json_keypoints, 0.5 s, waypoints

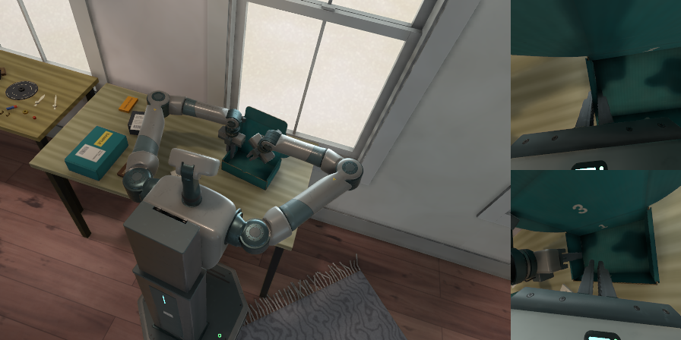R 552 -18 909, 25 40 -88, -32 -83 -46, 9. L 588 106 815, 1 0 -100, -5 -100 -1, 9. Base. Camera -504 -365 2178, 61 18 -77, 40 -91 11
{"right": {"points": [522.3, -65.0, 1014.8, 556.5, -5.4, 915.4, 547.3, -29.7, 901.9]}, "left": {"points": [586.6, 105.2, 934.8, 586.8, 91.4, 814.7, 588.3, 120.2, 814.9]}, "base": [0.0, 0.0, 0.000]}

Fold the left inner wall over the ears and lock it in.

{"right": {"points": [482.7, 23.3, 964.7, 542.9, 101.0, 895.2, 534.9, 90.7, 879.6]}, "left": {"points": [587.1, 105.8, 929.0, 587.3, 93.8, 809.0, 588.6, 117.9, 809.0]}}
